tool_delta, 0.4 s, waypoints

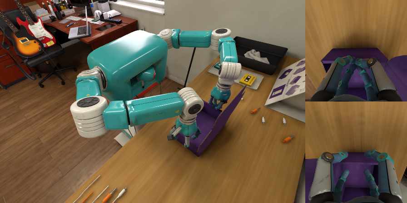R 100 559 308, 3 100 -3, 1 3 100, 57, tips 0 -34 123, 34 0 123, 0 36 126, -34 0 124. L 287 586 494, -1 100 -2, 100 1 -2, 0, tips 0 5 120, 8 0 122, 0 -4 120, -7 0 121. Base. Camera 672, -4 73 68, 100 6 0

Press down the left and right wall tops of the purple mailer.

R498498498500501500498t500499500i500500500m500498498r500500499 L515511460500501500500t500472474i459500455m500536459r539500457 B500500500
